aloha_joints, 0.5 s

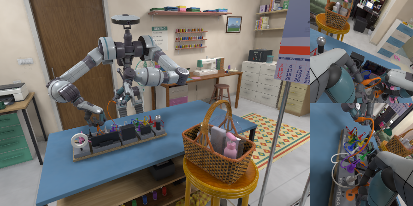R joints 40 59 -19 96 89 -70 -54, 660 -428 97, 10 -2 -99, 44 90 3, 0, tips 24 46 133, 28 67 136, 8 55 84. L joints 80 15 -83 114 19 -75 140, 594 -287 192, 13 -79 -60, -92 -32 22, 0, tips 24 -45 133, 27 -70 136, 9 -56 78. Torso joints 518. Base. Camera 1637 -511 576, -84 40 -35, 45 89 -4
[1.391, 0.262, -1.451, 1.998, 0.329, -1.308, 2.449, 0.00, 0.024, -0.045, 0.133, 0.027, -0.070, 0.136, 0.009, -0.056, 0.078, 0.702, 1.034, -0.334, 1.668, 1.549, -1.217, -0.937, 0.00, 0.024, 0.046, 0.133, 0.028, 0.067, 0.136, 0.008, 0.055, 0.084, 0.518, 0.000, 0.000, 0.000]

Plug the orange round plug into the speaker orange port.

[1.391, 0.262, -1.451, 1.998, 0.329, -1.307, 2.449, 0.00, 0.024, -0.050, 0.132, 0.028, -0.063, 0.132, 0.009, -0.056, 0.078, 0.685, 1.021, -0.321, 1.642, 1.586, -1.211, -1.053, 0.00, 0.024, 0.050, 0.131, 0.028, 0.062, 0.133, 0.008, 0.055, 0.085, 0.518, 0.000, 0.000, 0.000]
